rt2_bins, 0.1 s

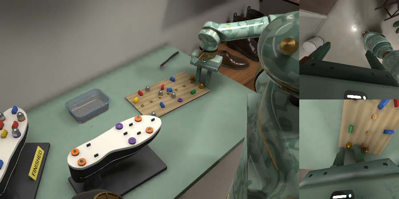R 278 -540 45, 1 1 -100, 97 -26 1, 28. L 202 579 301, 0 0 -100, 0 -100 0, 110. Base. Camera 273 466 787, 16 -74 -66, -97 -23 2

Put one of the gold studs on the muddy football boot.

0 128 128 124 128 128 128 189 128 128 128 128 128 128 0 128 128 128
